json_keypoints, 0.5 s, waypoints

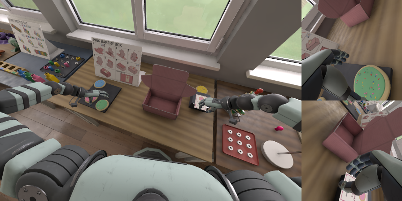R 425 -270 132, 3 2 -100, 47 88 3, 26, tips 12 20 105, 18 58 105, 3 59 105, -11 59 102. L 437 402 72, -4 -9 -100, -59 80 -4, 81, tips 13 20 98, 18 -99 98, 3 -99 99, -10 -100 96. Base. Head 7 58. Camera 122 9 664, 52 7 -85, 12 -99 0
{"right": {"points": [421.5, -272.1, 251.5, 413.9, -290.0, 130.9, 435.7, -249.3, 132.3], "thumb": [12.4, 19.6, 104.7], "index": [17.6, 58.3, 105.2], "middle": [2.9, 58.7, 105.3], "ring": [-10.5, 59.4, 102.4]}, "left": {"points": [442.5, 412.8, 191.3, 407.3, 442.7, 69.6, 467.1, 361.9, 74.1], "thumb": [12.8, 20.1, 97.7], "index": [18.1, -98.9, 98.4], "middle": [3.1, -99.4, 99.3], "ring": [-10.3, -99.5, 96.5]}, "base": [0.0, 0.0, 0.000], "head": [0.125, 1.013]}

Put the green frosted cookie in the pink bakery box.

{"right": {"points": [421.2, -272.4, 251.6, 413.6, -290.5, 130.9, 435.5, -249.4, 132.4], "thumb": [12.6, 19.1, 104.4], "index": [17.5, 57.7, 104.9], "middle": [2.8, 59.3, 105.2], "ring": [-10.5, 59.3, 102.4]}, "left": {"points": [442.2, 415.0, 134.1, 406.5, 445.5, 12.7, 467.0, 365.3, 16.4], "thumb": [12.6, 19.9, 98.0], "index": [18.0, -98.1, 98.7], "ring": [-10.2, -99.7, 96.4]}, "base": [0.0, 0.1, 0.000]}
